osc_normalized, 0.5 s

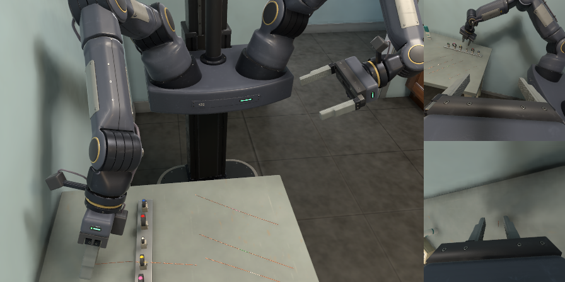R 685 -380 886, 32 -35 -88, -93 8 -37, 40. L 452 133 1039, -4 -94 -34, -99 0 14, 110. Camera 1116 -245 1494, -76 16 -63, 20 98 1

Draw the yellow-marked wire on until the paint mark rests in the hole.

[-0.070, 0.214, 0.387, -0.059, 0.000, -0.028, 0.27, 0.000, 0.000, 0.000, 0.000, 0.000, 0.000, -1.00]
